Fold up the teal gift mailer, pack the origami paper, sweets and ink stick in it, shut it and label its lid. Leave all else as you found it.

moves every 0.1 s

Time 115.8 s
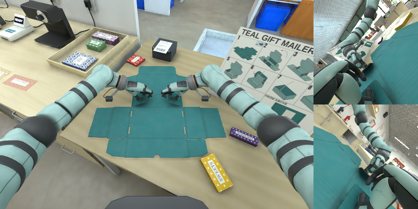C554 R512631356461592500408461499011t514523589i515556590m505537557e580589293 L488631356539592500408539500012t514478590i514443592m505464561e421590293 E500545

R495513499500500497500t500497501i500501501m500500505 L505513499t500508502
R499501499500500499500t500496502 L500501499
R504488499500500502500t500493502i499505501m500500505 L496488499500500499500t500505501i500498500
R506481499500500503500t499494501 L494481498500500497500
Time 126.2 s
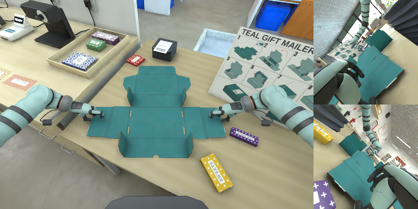C554 R562633330462592500408462500030t514509591i513568591m505536562e617589264 L437633331538592500408538500031t514491591i513433592m506464562e384588264 E500545

R493481498500500509500t499503499 L506480498500500492500t499496499
R489477499500500508500t498504499 L511477499500500492500e503505500
R483476499500500507500e495507501 L517476499500500492500t499495499e506509500
R478478499500500505500t499504499e493509502 L523478499t499495499
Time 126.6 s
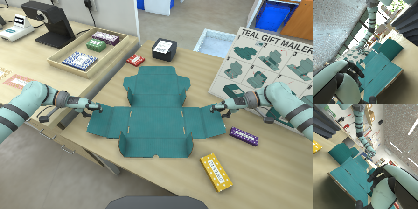C553 R559624331453588501412453501029t513510591i513568591m505536562e617588264 L441623331548588500412548500030t513490591i513433592m506464562e383588264 E500545

R473483500t499504499 L528483499500501497500
R470488501500499502500 L530488500
R476492500 L524493500
R488497499t499499500 L512497500
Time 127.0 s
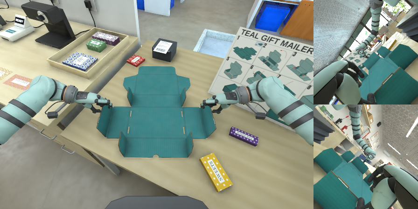C553 R548617331451587500413451500025t513514590i513568591m505536562e615589266 L452617331549587500413549500025t514486590i513433592m506464562e385589267 E500545

Lt499501500
R499499499t499498500 Lt498502500
Rt500497501 Lt499503501
R500502499t500501501i500497500 L500501499t500499501i500503500
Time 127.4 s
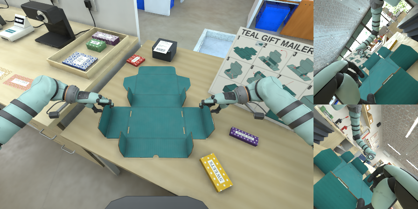C553 R547617331450587500413450500026t512513590i513568591m505536562e615589266 L452617331550587500413550500026t513487590i513433592m506464562e385589267 E500545

R502512499t500500501i500498500 L496512500i500503499
R503522499t501504500i501495499m500500498 L493522500t501494499i501508498m500500498
R503527499t501504500i501491498m500500497 L494527500t501492498i502513495m500500497
R502524501 L496523502t501492498i502513496
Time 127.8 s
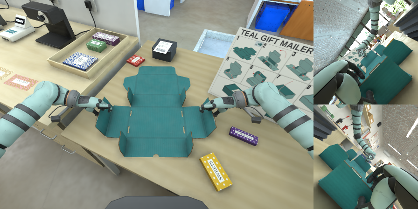C553 R549625331450587500413450500020t513517590i514563591m505537561e613593266 L450625332550587499413550500016t513481589i514440589m506463560e387592266 E500545

R503512500t501507499i501492498m500500497 L496511500t501488497i502511496m500500497
R502505497t500505499i500498499m500500497 L499505497t501490498i501504500m500500498
R500497498t501506499i500498500 L502498497t501490498i500502500m500500498
R498489499t501507499i500499500m500500498 L504489499t501492498i500499501m500500498
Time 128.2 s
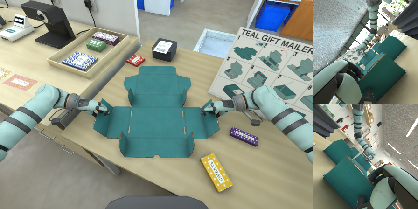C553 R550628331450587500413450500017t513518590i515556589m505538557e613594264 L448628331550587500413550500009t514477589i516450587m505461557e387593265 E500545

R494482499t502512497i501494499m500500497 L506481500t500501501i498494504m500502505
R490477499500500500500t501512496 L510477499500500500500t500502501m500503506
R485476499500500497500i501495499m500500498 L515476498500500503500t500501501m500503507
R480477498500500493500t500503500i499505503m500497506 L519477498500500507500t500498499m500503505
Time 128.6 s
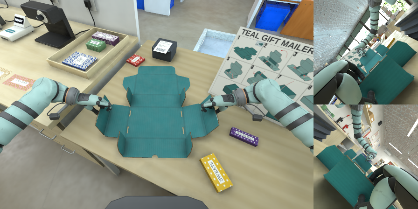C554 R547620331453588500412453500012t514521590i516551588m505540554e615590266 L452619331547588500412547500017t514482593i514444591m505462563e385589266 E500545

R475478499500500490500m500497508 L524478499500500510500t500495498i500499501
R473481499500500488500 L527481499500500512500t500494496m500502501
R474485499500501488500m500499506 L527485499500500512500t500496497m500500498
R477489499500501489500t500503498m500499505 L523489498500500511500t500496498m500499497
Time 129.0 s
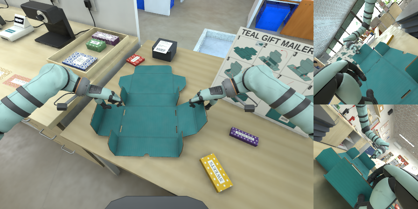C554 R536612330470595500405470501013t514522591i514557591m505537562e614583274 L463612331530595499405530500012t514478590i514443592m505464565e387582274 E500545

R486493499500500493500m500499503 L513493499501500507500t500499500
R498497499500499500500t500501500m500500499 L501498499501500500500t500501501
R516502498500500508500t500499500 L484502498500500492500
R530506498500500513500 L471506499500500487500
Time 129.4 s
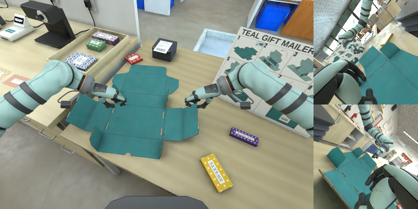C554 R536612330471596500404471501011t514523590i514557592m505536563e614582274 L463612331529596500404529500012t514477590i514443592m505463563e387581274 E500545

R534510498500500516500m500500499 L467510499500500485500
R533512499500500515500 L467512499500500485500
R532511500500500510500 L468511500500500489500
R531508500500500505500 L469508500500500495500
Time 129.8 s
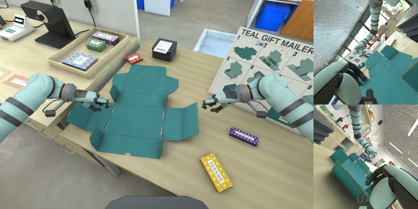C553 R550616330452588500412452501012t514522590i514557592m505537563e616588265 L449616331548587500413548501012t514478591i514443592m505463563e384588266 E500545

R529502499500500500500e508493495 L471501499500500500500
R526494498500500496500e510485498 L474493499500500504500e491485500
R518483498500500491500 L482484499500500509500
R509474499500500487500 L491475499500500513500
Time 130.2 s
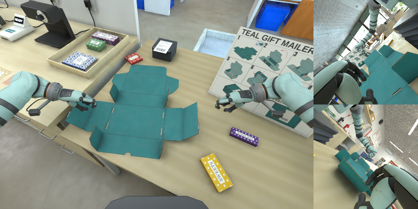C554 R561614330457590500410457501012t514522590i514557592m505536563e621582263 L438614331543590500410543500012t514478591i514443592m505463563e380582264 E500545

R497469499500500486500 L503469499500500515500
R490469499500500487500 L510469499500500514500
R493481499500500492500 L507480499500500508500
hold
